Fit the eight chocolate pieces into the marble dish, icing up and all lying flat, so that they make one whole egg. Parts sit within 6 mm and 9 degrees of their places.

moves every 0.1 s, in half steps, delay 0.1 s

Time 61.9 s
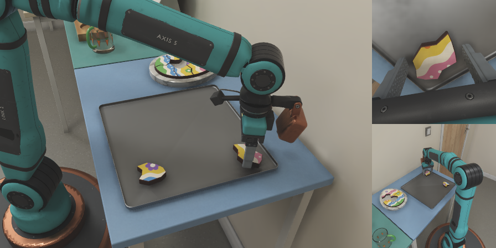C539 R543639400500600500508500600079

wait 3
R496498502500500500496
hold
hold
R498498500
R498494500
R498484500
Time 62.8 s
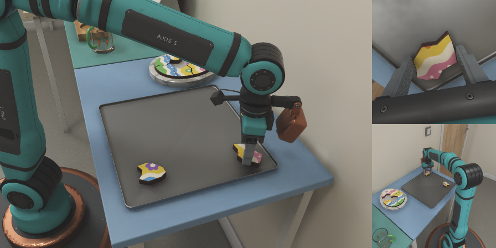C539 R543639400500600500508500600062

R496466504
R490444523
R482430550
R470438593
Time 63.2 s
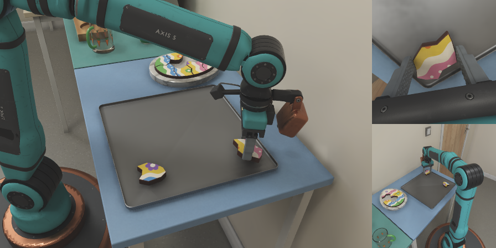C539 R543634401500600500508500600062

R461458628500502500500
R451478653
R448490663
R447494669
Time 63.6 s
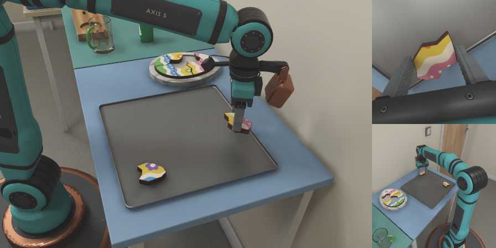C539 R536627423500600500509500600062

R445498670502502500500
R446498672
R446498670502504500500
R444498670
